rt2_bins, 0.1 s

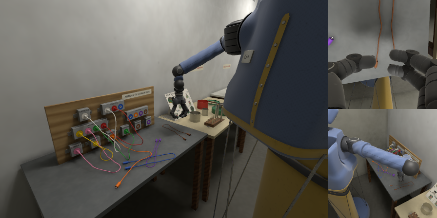R 224 -703 144, -3 5 -100, -91 -42 0, 21, tips 0 -23 158, 15 21 160, -15 21 160. Base. Camera 501 461 610, -13 -94 -31, -99 13 0

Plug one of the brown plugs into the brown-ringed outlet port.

0 125 144 119 128 128 124 219 128 128 128 128 128 128 128 128 128 128 128 128
